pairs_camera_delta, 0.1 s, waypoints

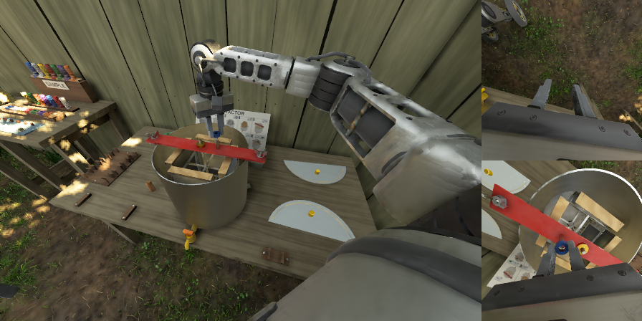R -80 -92 518, -1 72 69, -86 35 -37, 24. L -553 298 370, 0 72 69, -99 -9 10, 40. Base. Head -28 44. Camera 671, 0 -72 -69

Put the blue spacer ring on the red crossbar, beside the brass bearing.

R: position x=+0 y=+8 z=+8 rotation rx=+0.0 ry=+0.4 rz=-0.4 grip=-24 | L: position x=+0 y=+0 z=+0 rotation rx=-0.1 ry=+0.0 rz=+0.2 | base forward=+0 left=+0 turn_left=+0.0
